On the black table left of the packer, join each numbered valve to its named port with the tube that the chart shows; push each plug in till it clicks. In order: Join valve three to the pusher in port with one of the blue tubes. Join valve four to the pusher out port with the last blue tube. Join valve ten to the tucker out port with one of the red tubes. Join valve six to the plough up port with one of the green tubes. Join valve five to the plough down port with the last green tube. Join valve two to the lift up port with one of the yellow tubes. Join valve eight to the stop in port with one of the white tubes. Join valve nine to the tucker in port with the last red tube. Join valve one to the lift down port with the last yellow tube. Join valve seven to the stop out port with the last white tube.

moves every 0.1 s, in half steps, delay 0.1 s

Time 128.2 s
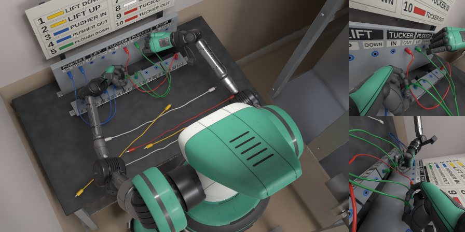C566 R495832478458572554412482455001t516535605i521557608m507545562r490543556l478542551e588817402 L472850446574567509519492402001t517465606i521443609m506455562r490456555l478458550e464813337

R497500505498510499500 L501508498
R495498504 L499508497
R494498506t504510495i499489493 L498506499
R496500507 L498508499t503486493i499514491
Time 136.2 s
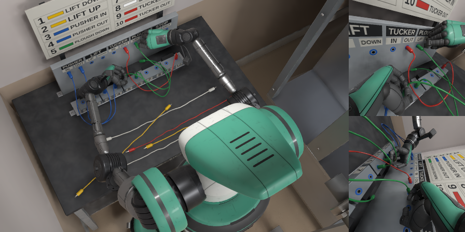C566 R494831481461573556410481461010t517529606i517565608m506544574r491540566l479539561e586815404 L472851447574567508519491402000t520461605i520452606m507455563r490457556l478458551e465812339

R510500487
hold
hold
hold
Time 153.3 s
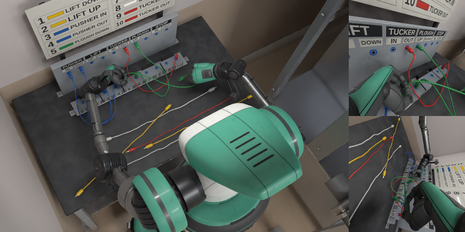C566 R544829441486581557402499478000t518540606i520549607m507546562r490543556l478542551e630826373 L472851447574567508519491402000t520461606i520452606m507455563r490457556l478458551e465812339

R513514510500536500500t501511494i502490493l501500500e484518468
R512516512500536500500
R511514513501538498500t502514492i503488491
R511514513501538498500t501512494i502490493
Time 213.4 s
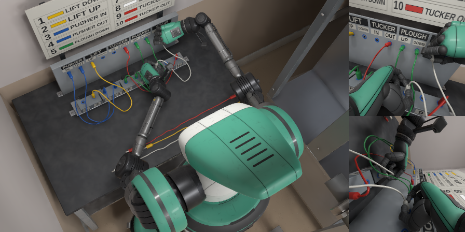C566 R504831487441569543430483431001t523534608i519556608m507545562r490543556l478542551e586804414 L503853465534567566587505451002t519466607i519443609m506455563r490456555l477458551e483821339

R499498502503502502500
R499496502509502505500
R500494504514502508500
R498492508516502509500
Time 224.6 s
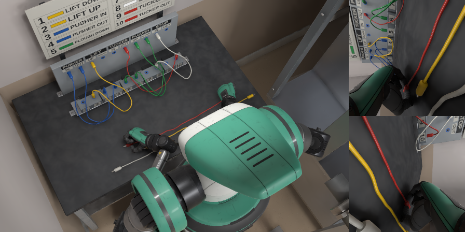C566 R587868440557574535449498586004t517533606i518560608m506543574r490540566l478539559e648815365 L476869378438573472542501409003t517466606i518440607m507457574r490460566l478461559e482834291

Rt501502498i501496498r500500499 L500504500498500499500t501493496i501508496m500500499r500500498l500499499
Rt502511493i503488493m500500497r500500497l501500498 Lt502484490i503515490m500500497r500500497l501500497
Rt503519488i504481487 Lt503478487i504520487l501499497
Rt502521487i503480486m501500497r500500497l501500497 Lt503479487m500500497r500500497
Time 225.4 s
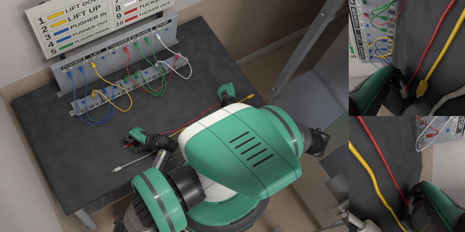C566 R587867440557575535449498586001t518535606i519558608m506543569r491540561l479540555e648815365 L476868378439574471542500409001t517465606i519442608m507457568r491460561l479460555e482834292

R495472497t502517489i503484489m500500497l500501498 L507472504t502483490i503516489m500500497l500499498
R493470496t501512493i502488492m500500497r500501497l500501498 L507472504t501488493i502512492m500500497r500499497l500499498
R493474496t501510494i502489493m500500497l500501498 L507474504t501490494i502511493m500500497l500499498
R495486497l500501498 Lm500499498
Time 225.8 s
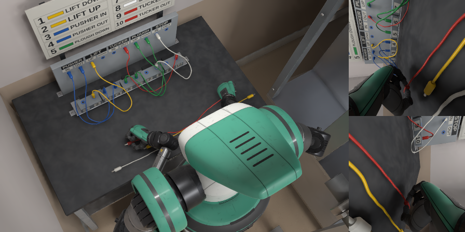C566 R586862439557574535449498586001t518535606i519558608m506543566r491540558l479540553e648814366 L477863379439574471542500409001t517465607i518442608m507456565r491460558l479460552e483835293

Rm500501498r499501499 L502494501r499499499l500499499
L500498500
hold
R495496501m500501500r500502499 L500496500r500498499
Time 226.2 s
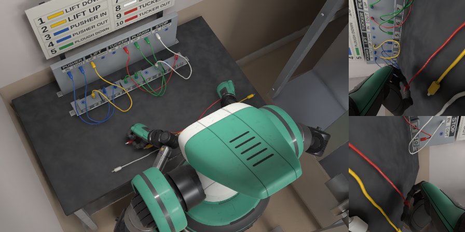C566 R585860439557574535449498586002t518534606i519558608m506544563r490541557l478541551e648815366 L478861379439574471542500409002t517466606i519442608m507456563r490459556l478458551e483835294

R475482504 L505476503
R452468507498500503500 L510452506500502500500
R442460512495498516500 L513432510500508500500e519506516
R444462513494494526500e480512518 L512424512501514503500e534508508
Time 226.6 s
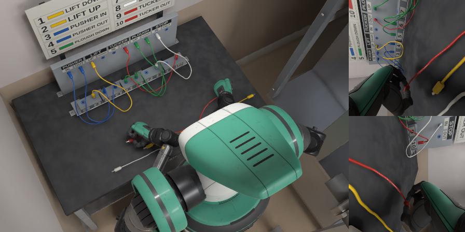C566 R578856440555576534449498586002t518534606i519558608m506545563r490543556l478541551e642819369 L479854380438574472541500409002t517466606i519442608m507456563r490457555l478458551e485835296

R451466513494492531500e495500513 L513430510500520504500e530506504
R460470514493492533500 L513436510500526504500t501487493i502513492e505500503
R462474513492490534500t501512494i501488493 L509442512500530504500t501488494i502512493m500499499
R461476512492490534500t501510495i501489494 L506446513498530503500t501490494i500511493
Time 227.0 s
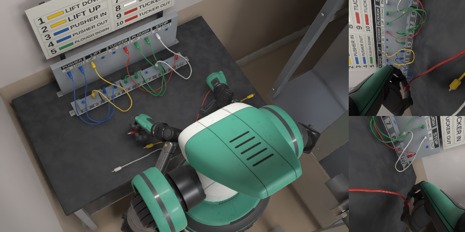C566 R567849443534588532445491583002t518534606i519558608m506545563r490543556l478541551e641819371 L482839383433572483525500403001t517465606i522443608m507456563r490457555l478458551e487836297

R460474514490488533500t501512494i502488493 L505448515498530503500t502490495i499510493
R460474516488488532500 L505448519498530503500
R462474517486488531500 L505448524499530502500t502488494i502511493
R462474517485486530500t502514492i503486491 L503450527499530502500
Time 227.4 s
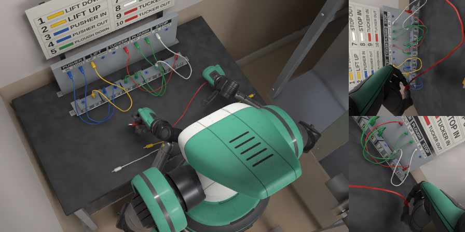C566 R559845445512595528442484580002t518534606i518558608m506545563r490543556l478541551e641819372 L483829386429570496505499400003t517466606i519443608m507455562r490457555l478458551e484835300

R461474519483486529500t502517490i503484489 L500452532500530500500t502485492i503513491
R461476519482486527500t502519489i504482488 L497456540500530500500t502483490i503515489
R461478519480486526500t503521487i504481486 L494462545500530500500t502481489i504517488
R461476519479486525500t503523485i504479484 L493468552500530500500t503479487i504519486
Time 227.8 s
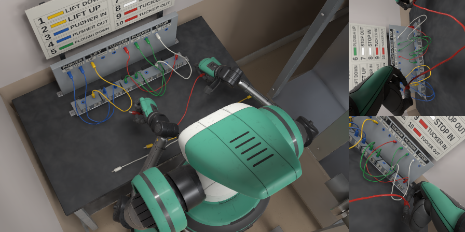C566 R549839448489598516437481576002t518534606i519557608m506545563r490543556l478541551e639819377 L483819394429570511483498401003t518466606i519443608m507455562r490457555l478458551e481834307

R461476519477486524500 L490476557499532497500t503477485i504521484
R461478519475486523500 L488480560500532496500e472482532
R463480520474488522500 L486486564502530497500e462478529
R463480520472488521500 L482492566502530497500
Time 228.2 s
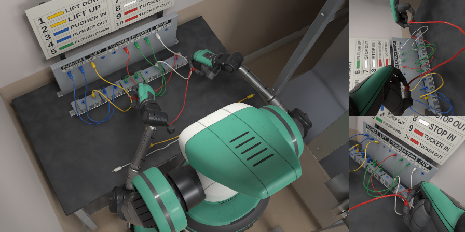C566 R539833452470595494432483571002t518534607i518557608m506545563r490543556l478541551e632818387 L481813409436571528458498409002t517466607i518443608m507455562r490457555l478458551e474829316

R463480520472488521500t502521486i504481485 L481498568501530494500
R465480521471490518500t502517490i504484489m500500499r499501499l500501499 L480502570502530492500
R465482521471492518500t501513493i503488492 L479510571505530491500
R465484521471492518500t501511494i502490493 L478516570505530491500
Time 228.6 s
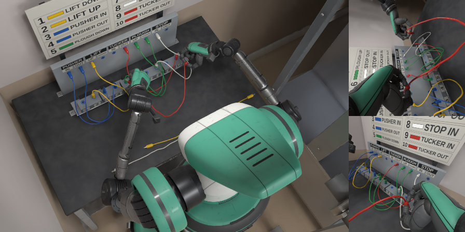C566 R532829456460588474429487569002t518534607i519557608m506545563r490543556l478542551e624818394 L478812422445573540441500419002t518466607i518443608m507455562r490457555l478458551e471826321

R465486521469492517500t500511494 L474524568505530491500
R462488526470492515500 L474532568506528490500
R450494538474494513500 L473540566508528491500
R444506548481498510500t501512494i502488493r500500501l500499501 L471546562509528489500e495486520
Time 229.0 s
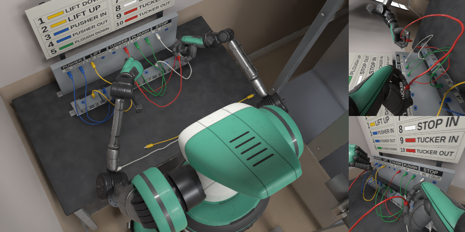C566 R524826460452574453425494566002t518534606i519558608m506545562r489544555l478542550e612817401 L474817438460575553425507434002t518466607i518443608m507455562r490457555l478458551e467822326

R452540546t501514492i502486491m500500501 L467550560508524491500e501486526
R470570540499500502500t502516490i503484489 L468550558507518492500
R486582524t502519489i503482488l501500500 L472544553505510496500e495476532
R497578510t503522487i503480486 L476538546e487470530
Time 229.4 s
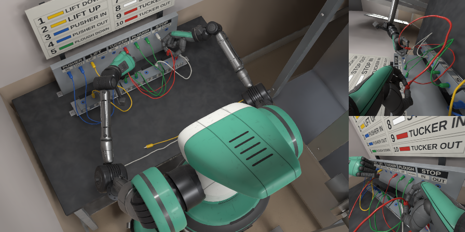C566 R513835470449566445424496565002t517534606i519558608m506545563r489544556l477542551e596812408 L467828453476574563415516450002t518466607i518443608m507455562r490457555l478458551e466816334

R502568501t503524484i505478484 L479530536e489474526
R503554499 L482522527500500500500e492480521
R502528501i505477483 L492512514e496488511
R502508501 L495504504t502481488i504518487
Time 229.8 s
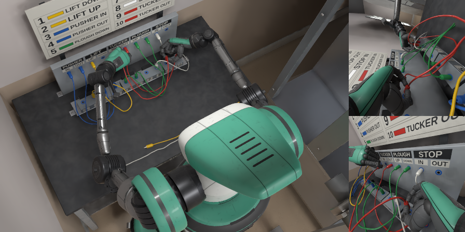C566 R513848471449567446424496565002t517534607i518558608m506545563r490544556l478542551e593813407 L463833460477573564415517451002t518466607i518443608m507455562r490457555l478458551e464812338

Rt503523485i505479485 Lt501485491i503514491m500500499r499499499l500499499
Rt503519488i504482488m500500499r500500499l500501499 Lt501489494i502510493
Rt502515492i503486492m500501498r500500498
Rt502513493i503488493m500500499r500500499 Lm500500501l500501500
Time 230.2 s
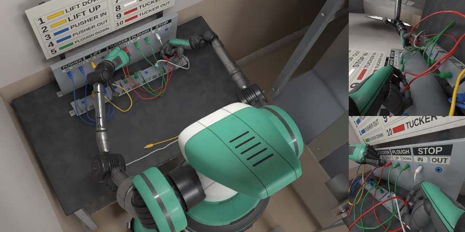C566 R513848471449567446425495565002t517534607i518557609m506545563r490544556l478542551e594813407 L463833461477573564415517450003t518466607i518443608m507455561r490456555l478457550e464812338

hold
Rl501499501 Lr500500501l501501501
hold
hold
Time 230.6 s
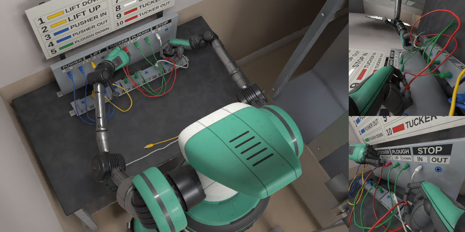C566 R513848471449567446425496566000t516536606i527555608m506545562r490544555l478542550e594813407 L463834461477573564415517450003t518466607i518443608m507455562r489456555l478458550e464812338

hold
hold
hold
hold
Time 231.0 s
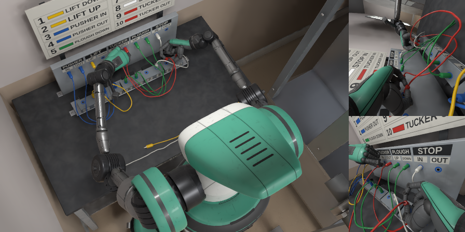C566 R513848471449567446425496566000t515537606i527555608m506545562r490544555l478542551e594813407 L463834461477573564415517450003t518466607i518443608m507455562r490456556l478458551e464812338

R502498501493500489500 L498498499500502500500
R503498502484500479500 L498496499502502501500
R503498502481502477500t503512493m500500501 L496496502
R503500502481500477500t503511495i493490494
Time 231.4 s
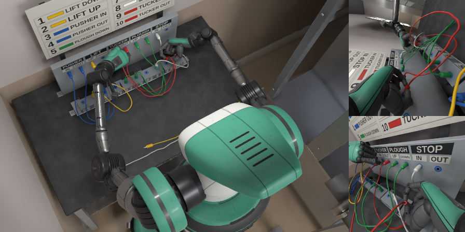C566 R514848471455567441425508565000t515537606i527555608m506545562r490544555l478542551e592811409 L463833461478573565414517451003t518466607i518443608m507455562r490456556l478458551e464812338

R503500502481500477500 L497500505
R503500502483500478500t504512494i496487492 L497500505
R502500501490500485500t505513493 L497498505
R500498500497500494500t504513493 L497496505
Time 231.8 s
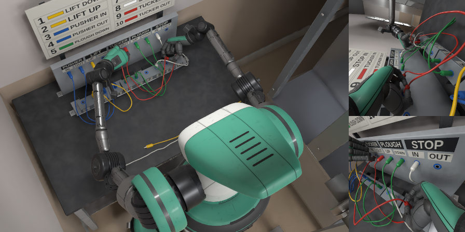C566 R515848471465565432428528563000t515536606i519557610m506545563r490544555l478542551e587804414 L462833462478573565414517451003t518466607i518443608m507455562r490456556l478458551e464811339

R501498498 L497496505
L496496507t500488493i503511493
Rt504512494 Lt500486492i503514492
Lt500483490i501515490
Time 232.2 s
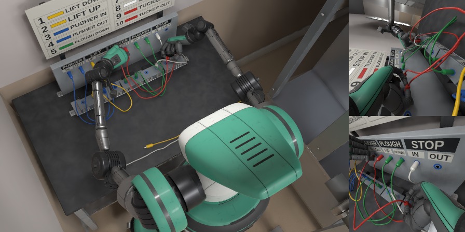C566 R515848471466565432428529563000t515536606i521557610m506545563r490544555l478542551e587803414 L461833462477573565414517451002t518466606i523444607m507455562r490456556l478458551e464810340

Lt501481489i499516489
Lt502479487i502519486
Lt503477485i504521484
hold
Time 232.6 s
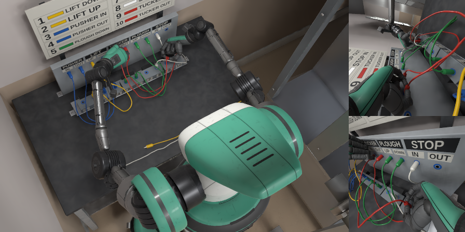C566 R515848471466565432428529563000t515536606i521557610m506545563r490544555l478542551e587803414 L461833463478573565414517451003t517466607i519443608m507455562r490456556l478458551e464810340

hold
hold
hold
R489500491507500511500
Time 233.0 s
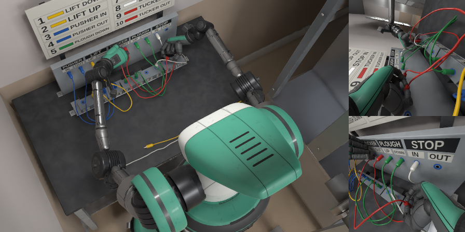C566 R515848471466565432428529563000t515536606i521557610m506545563r490544555l478542551e587803414 L461833463478573565414517451003t517466607i519443608m507455562r490456556l478458551e464810340

R480502486514498520500i501487492
R485502489510498515500
Rt504511495i502488493
hold
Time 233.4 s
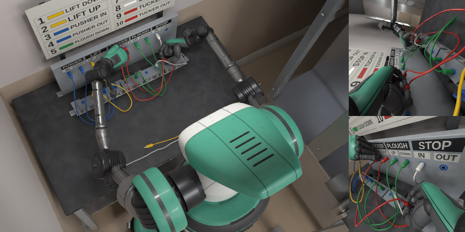C566 R512848469461566436425518564001t515535607i518557610m506545563r490544555l478542551e589807411 L461833463478573565414517451003t518466607i519443608m507455562r490456556l478458551e464810341

Rt503511495
Ri502489493
R501498498t503510495i501489493
hold
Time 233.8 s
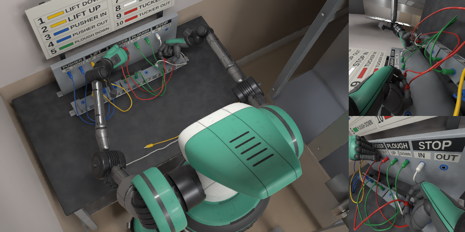C566 R512848469461566436425518564000t515536606i521557610m506545563r490544555l478542551e589808411 L461833463478573565414517451003t518466607i519443608m507455562r490456556l478458551e464810341

hold
hold
hold
hold
